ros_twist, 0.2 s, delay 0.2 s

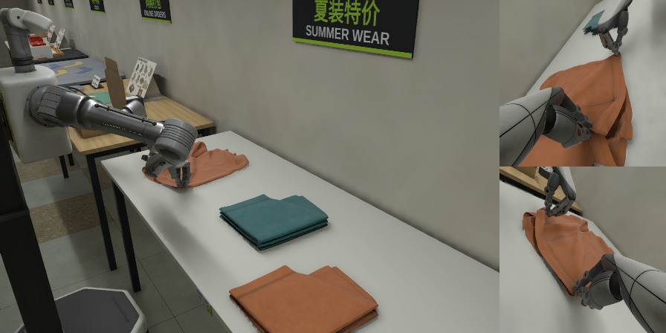R 489 -150 839, 4 3 -100, 82 57 5, 0, tips 21 60 129, 31 62 138, 5 46 130, -11 49 129. L 515 130 865, -10 9 -99, -70 70 14, 0, tips 17 -43 135, 26 -56 136, 7 -56 136, -11 -51 131. Base. Camera -158 -1598 1587, 52 75 -40, 81 -58 -4

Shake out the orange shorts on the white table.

right_twist: {linear: {x: 0.000, y: 0.000, z: 0.000}, angular: {x: 0.00, y: 0.00, z: 0.00}}
right_gripper: {position: 0.000}
right_thumb: {thumb_x: 0.000, thumb_y: 0.000, thumb_z: 0.000}
right_index: {index_x: 0.000, index_y: 0.000, index_z: 0.000}
right_middle: {middle_x: 0.000, middle_y: 0.000, middle_z: 0.000}
right_ring: {ring_x: 0.000, ring_y: 0.000, ring_z: 0.000}
left_twist: {linear: {x: 0.000, y: -0.002, z: -0.015}, angular: {x: 0.00, y: 0.00, z: 0.00}}
left_gripper: {position: 0.000}
left_thumb: {thumb_x: 0.000, thumb_y: 0.000, thumb_z: 0.000}
left_index: {index_x: 0.000, index_y: 0.000, index_z: 0.000}
left_middle: {middle_x: 0.000, middle_y: 0.000, middle_z: 0.000}
left_ring: {ring_x: 0.000, ring_y: 0.000, ring_z: 0.000}
cmd_vel: {linear: {x: 0.000, y: 0.000}, angular: {z: 0.00}}
